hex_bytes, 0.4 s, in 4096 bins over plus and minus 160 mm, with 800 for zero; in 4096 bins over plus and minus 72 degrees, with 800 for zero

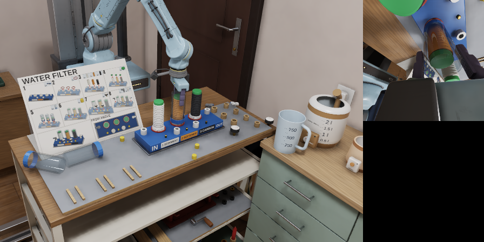R 12 621 1250, -1 100 1, 32 1 -95, 58. Base. Camera 1584, 3 51 86, 100 -5 0

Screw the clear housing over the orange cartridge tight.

8008047FE7FF7FF80C4C7800800800
